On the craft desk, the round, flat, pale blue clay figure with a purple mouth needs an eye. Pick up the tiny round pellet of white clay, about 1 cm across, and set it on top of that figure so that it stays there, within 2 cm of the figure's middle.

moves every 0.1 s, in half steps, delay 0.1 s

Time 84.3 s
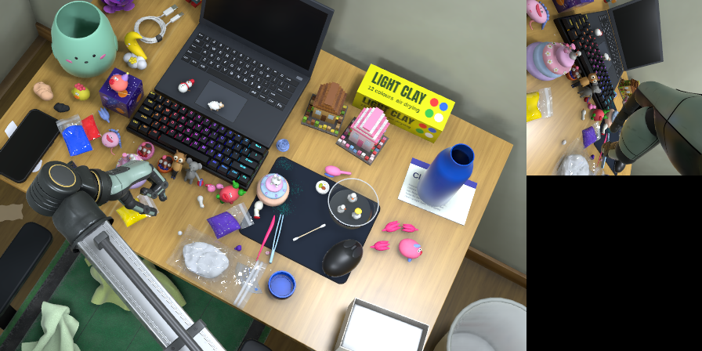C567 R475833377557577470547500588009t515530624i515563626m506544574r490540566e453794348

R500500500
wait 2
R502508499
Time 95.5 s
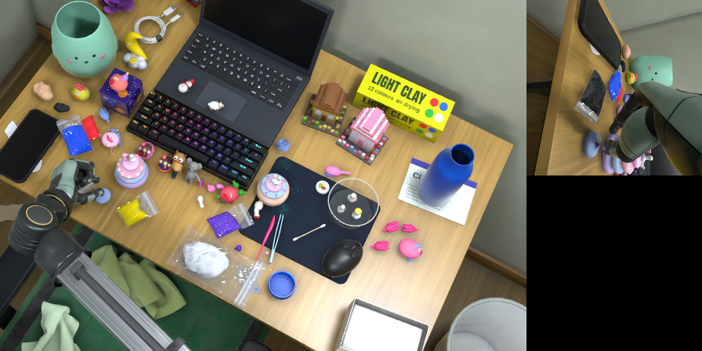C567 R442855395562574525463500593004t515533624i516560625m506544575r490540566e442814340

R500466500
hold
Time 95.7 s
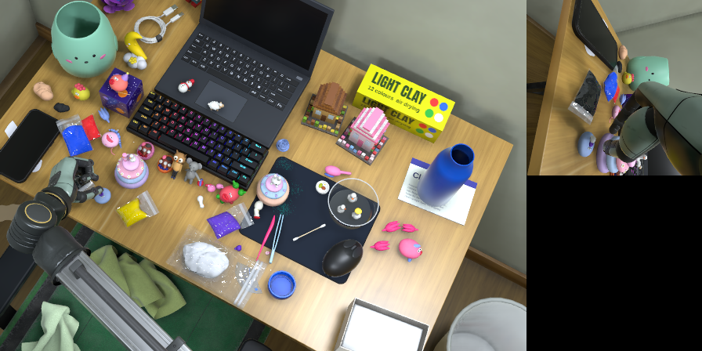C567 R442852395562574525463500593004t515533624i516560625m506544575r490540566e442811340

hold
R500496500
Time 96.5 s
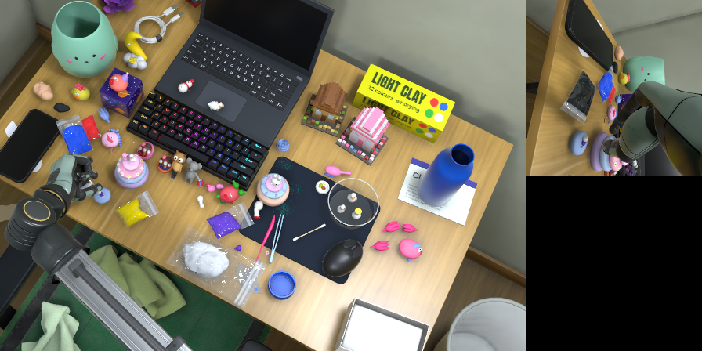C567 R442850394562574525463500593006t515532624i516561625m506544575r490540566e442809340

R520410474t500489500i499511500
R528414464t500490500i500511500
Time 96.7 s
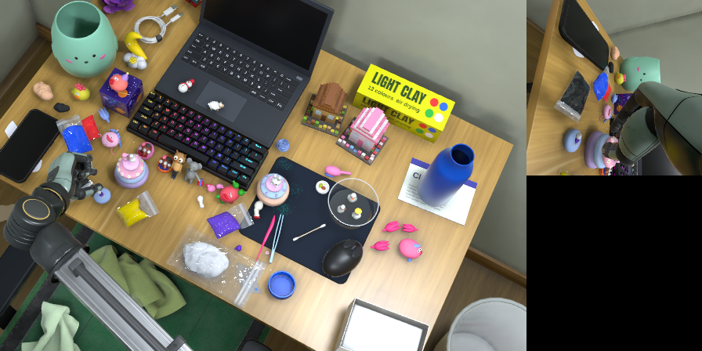C567 R442846394562574525463500593012t515528624i515565625m506544575r490540566e442806340

R529428461i500507500
R523454469
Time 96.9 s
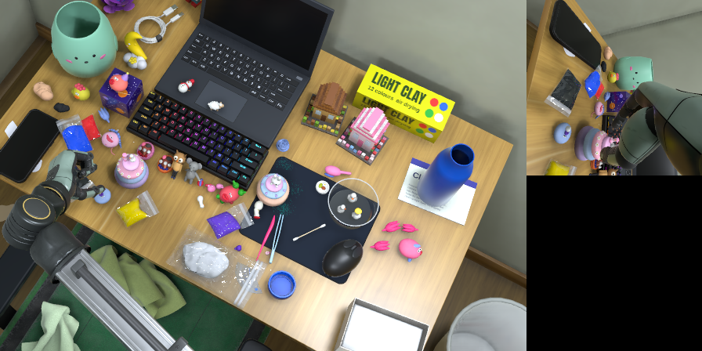C567 R445837391562574525463500593024t515520624i515574625m506544575r490540566e445798336

hold
hold
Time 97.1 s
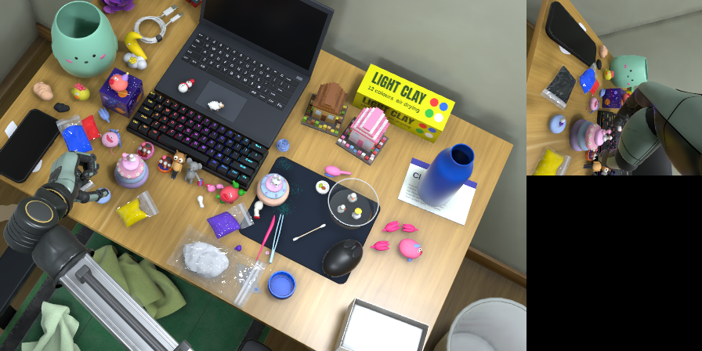C567 R447834388562574525463500593026t515518624i515575625m506544575r490540566e447796334

hold
hold
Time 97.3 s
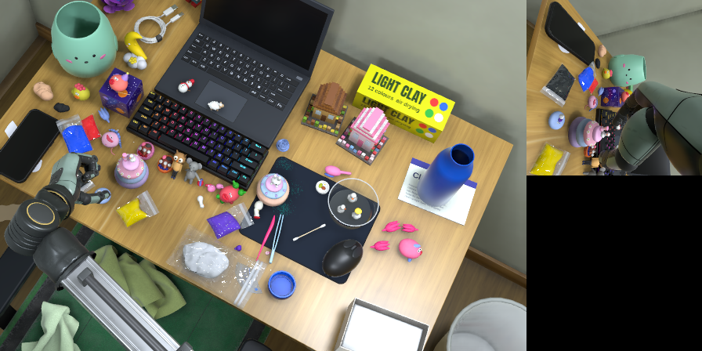C567 R447833388562574525463500593027t515518624i515575625m506544575r490540566e447795334

hold
hold
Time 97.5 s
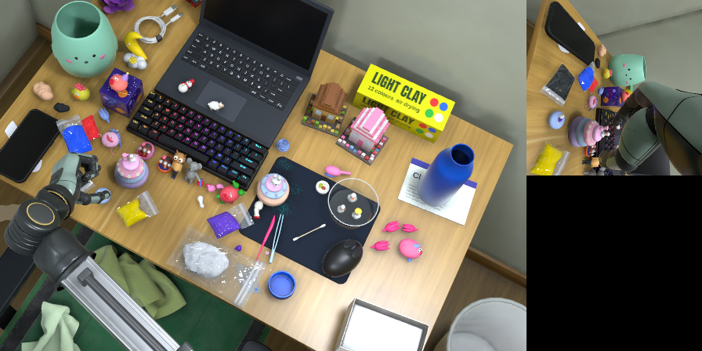C567 R447833388562574525463500593027t515518624i515575625m506544575r490540566e447795334

hold
hold
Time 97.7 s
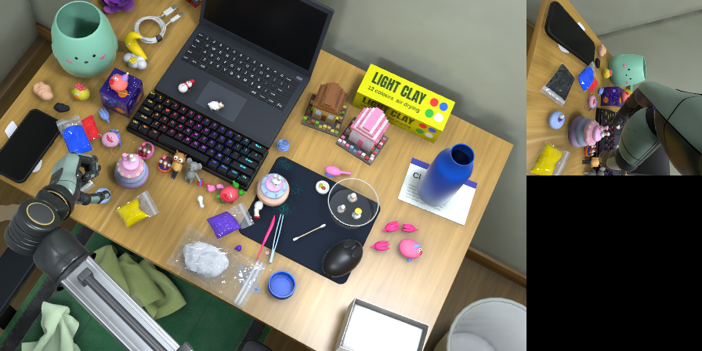C567 R447833388562574525463500593027t515518624i515575625m506544575r490540566e447795334

hold
hold
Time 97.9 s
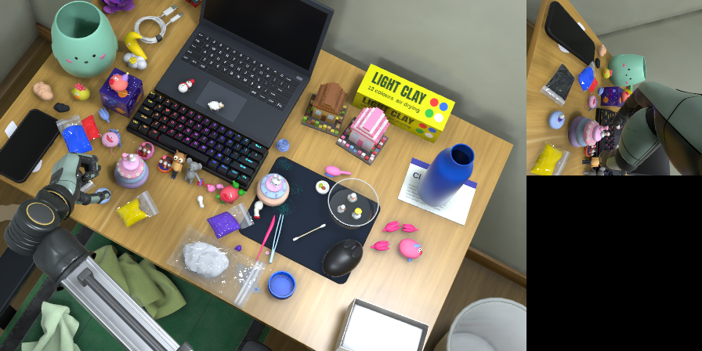C567 R447833388562574525463500593027t515518624i515575625m506544575r490540566e447795334

hold
hold
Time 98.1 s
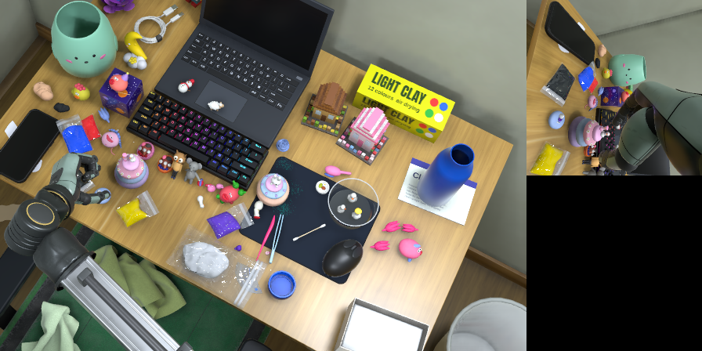C567 R447833388562574525463500593027t515518624i515575625m506544575r490540566e447795334

done
